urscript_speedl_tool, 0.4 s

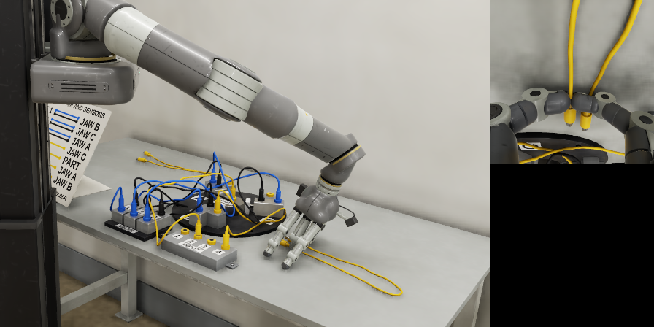R 176 632 1354, -28 95 14, -57 -4 -82, 0, tips 0 -14 157, 30 124 158, 0 8 158, -30 107 170. Base. Camera 636, 2 30 96, 100 -6 0

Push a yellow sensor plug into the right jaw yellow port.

speedl(in_tool([-0.002, -0.001, -0.003, 0.00, 0.00, 0.00]), a=5)
rq_move(255)
set_thumb([0.000, -0.050, 0.024])
set_index([0.000, 0.018, -0.015])
set_middle([0.000, 0.076, 0.040])
set_ring([0.000, 0.036, -0.024])
set_base([0.000, 0.000, 0.000])
